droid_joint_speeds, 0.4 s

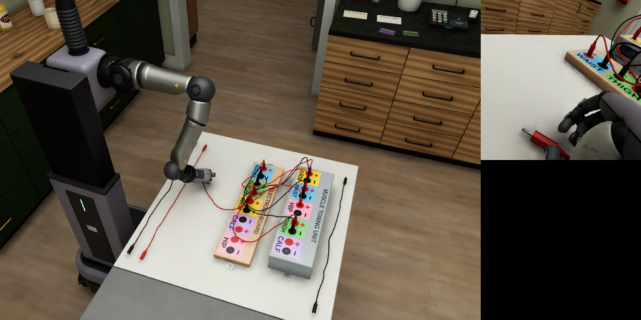R joints -16 98 75 113 -66 79 43, 47 -434 15, 42 21 -88, 45 -89 0, 10, tips 14 24 91, 15 55 92, 5 37 62, -8 34 56. Torso joints 828. Base. Camera -943 -949 1185, 67 25 -69, 35 -94 1

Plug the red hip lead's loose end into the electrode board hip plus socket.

[0.04, -0.07, 0.01, -0.06, 0.04, -0.03, -0.03, 0.88, 0.000, 0.000, 0.000, 0.000, 0.000, 0.000, 0.000, 0.000, 0.000, 0.000, 0.000, 0.000, 0.000, 0.000, 0.000, 0.000]
